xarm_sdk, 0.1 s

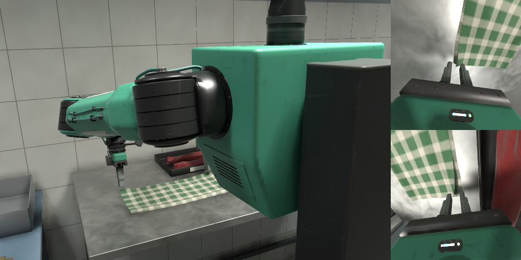R 673 -197 38, -22 2 -97, 97 -10 -22, 20. L 717 167 37, -21 2 -98, -97 11 21, 20. Base. Camera -440 480 567, 84 -47 -27, -49 -87 -3
right.set_servo_cartesian([672.7, -197.2, 37.5, -167.1, 0.1, 84.1])
right.set_gripper_position(155)
left.set_servo_cartesian([716.9, 167.0, 36.6, 167.9, -0.1, -96.4])
left.set_gripper_position(154)
base.move(0.0, 0.0, 0.0)

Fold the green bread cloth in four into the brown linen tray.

right.set_servo_cartesian([677.9, -198.1, 52.0, -172.6, 0.0, 84.1])
left.set_servo_cartesian([720.8, 165.8, 52.1, 173.2, -0.4, -96.4])
base.move(-0.1, 0.2, 0.0)
